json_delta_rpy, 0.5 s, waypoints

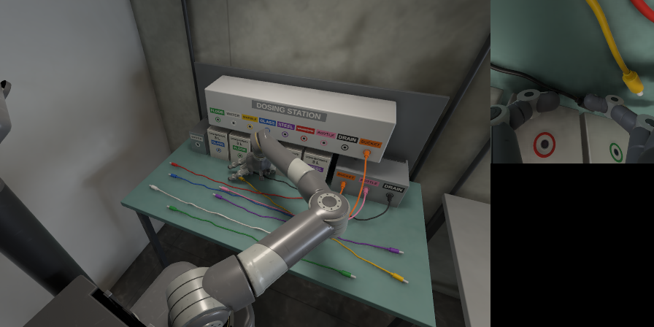R 716 204 831, 29 24 -93, -55 83 5, 30, tips 0 -28 158, 30 124 157, 0 26 160, -30 125 157. Base. Camera -73 -213 1648, 65 40 -65, 50 -86 -2

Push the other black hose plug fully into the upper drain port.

{"arm": {"position": {"x": 0.1, "y": 0.0, "z": -6.1}, "rotation": {"roll": 0.0, "pitch": 0.0, "yaw": 0.1}, "grip": 0.16, "thumb": {"thumb_x": 0.0, "thumb_y": 5.3, "thumb_z": 0.4}, "index": {"index_x": 0.0, "index_y": -0.2, "index_z": 0.6}, "middle": {"middle_x": 0.0, "middle_y": -4.0, "middle_z": 0.0}, "ring": {"ring_x": 0.0, "ring_y": -0.1, "ring_z": 0.1}}, "base": {"forward": 0.1, "left": 0.0, "turn_left": 0.0}}
